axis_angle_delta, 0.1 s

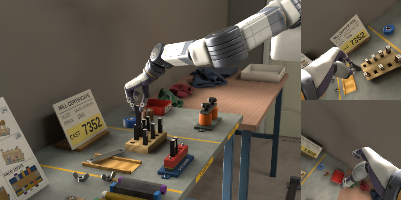R 626 8 1421, 0 0 -100, 100 0 0, 96, tips 15 -12 123, 21 106 124, 4 106 125, -13 107 122, -28 104 102. L 538 343 1019, 1 0 -100, -100 -2 -1, 2, tips 15 -35 124, 16 -58 125, 7 -44 67, -9 -40 59, -21 -40 53. Camera -110 1696 1460, 39 -88 -27, -91 -40 0

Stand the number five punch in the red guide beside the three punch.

right position: -0.1 0.1 0.0; rotation: -0.67 -0.74 0.04 0.1
left position: -5.3 1.7 0.6; gripper: 0.1; thumb: 0.1 -1.3 -0.5; index: 0.2 1.3 -0.5; middle: 0.0 0.0 -0.3; ring: 0.0 -0.1 -0.1; little: 0.0 -0.1 -0.2
